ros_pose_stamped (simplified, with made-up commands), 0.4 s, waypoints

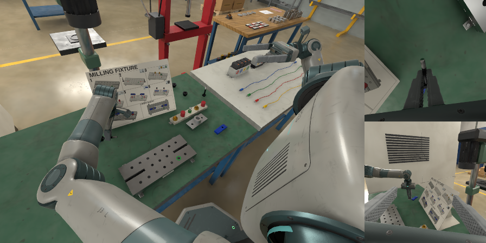R 316 -514 1285, 77 63 -12, 61 -78 -15, 128. L 711 13 927, 15 11 -98, -58 81 0, 8. Camera 220 255 1603, 29 -60 -75, -84 -54 10
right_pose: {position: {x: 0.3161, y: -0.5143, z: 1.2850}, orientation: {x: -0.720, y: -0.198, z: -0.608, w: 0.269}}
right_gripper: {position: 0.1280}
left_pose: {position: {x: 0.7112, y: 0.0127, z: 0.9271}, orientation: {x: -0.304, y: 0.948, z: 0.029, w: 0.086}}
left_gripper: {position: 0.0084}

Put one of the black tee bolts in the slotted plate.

right_pose: {position: {x: 0.3158, y: -0.5139, z: 1.2852}, orientation: {x: -0.720, y: -0.199, z: -0.608, w: 0.269}}
left_pose: {position: {x: 0.7085, y: 0.0149, z: 0.9310}, orientation: {x: -0.420, y: 0.907, z: -0.016, w: -0.035}}
left_gripper: {position: 0.0000}
